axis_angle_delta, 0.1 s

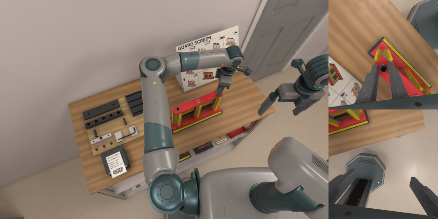R 380 -205 378, 0 0 -100, 0 -100 0, 128. L 589 -33 209, -1 0 -100, -98 21 1, 22. Base. Camera 24 229 1084, 46 3 -89, 1 -100 -3

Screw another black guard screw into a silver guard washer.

right position: 0.0 0.0 0.0; rotation: -1.00 0.00 0.02 0.1
left position: 0.0 0.0 0.0; rotation: 0.00 -0.01 1.00 33.5
base: 0.0 0.0 0.0
